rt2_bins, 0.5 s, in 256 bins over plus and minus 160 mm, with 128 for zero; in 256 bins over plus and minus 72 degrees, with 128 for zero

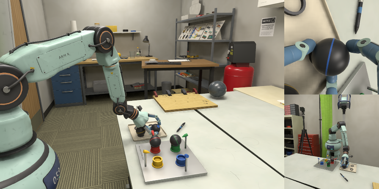R 526 364 36, 76 8 -65, 46 -77 44, 49, tips 0 -34 147, 27 16 146, -28 16 146. Base. Camera 261 -543 522, 20 94 -29, 98 -22 -2

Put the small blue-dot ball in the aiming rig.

0 130 108 167 131 130 119 193 128 128 128 128 128 128 128 128 128 128 128 128
